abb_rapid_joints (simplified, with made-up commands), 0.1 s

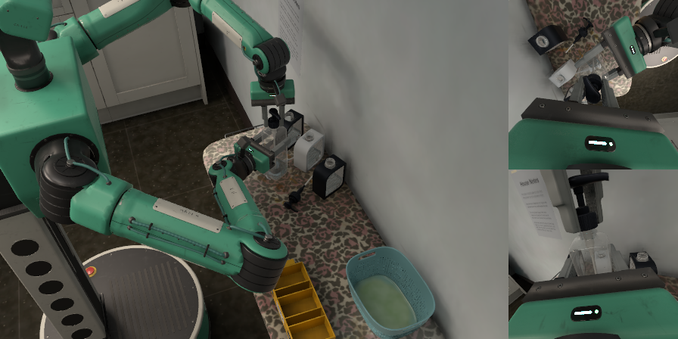R joints 70 37 -107 118 -38 -64 -71, 599 -32 916, 90 44 0, 44 -90 1, 56. L joints 104 11 -103 87 -75 81 144, 586 -38 981, 0 1 -100, -95 32 0, 31. Torso joints 594. Base. Camera 235 -1018 1882, 19 67 -72, 94 -34 -6
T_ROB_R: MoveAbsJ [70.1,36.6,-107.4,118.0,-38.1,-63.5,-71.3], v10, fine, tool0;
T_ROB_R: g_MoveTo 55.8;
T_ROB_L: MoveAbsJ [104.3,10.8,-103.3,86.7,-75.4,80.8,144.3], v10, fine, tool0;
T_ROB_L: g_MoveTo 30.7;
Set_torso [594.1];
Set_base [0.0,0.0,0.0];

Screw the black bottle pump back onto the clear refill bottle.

T_ROB_R: MoveAbsJ [70.2,36.6,-107.4,118.0,-38.1,-63.6,-71.6], v20, fine, tool0;
T_ROB_R: g_MoveTo 49.7;
T_ROB_L: MoveAbsJ [103.2,11.0,-102.0,86.6,-76.5,81.8,126.7], v60, fine, tool0;
T_ROB_L: g_MoveTo 0.0;
Set_base [0.1,0.0,0.0];
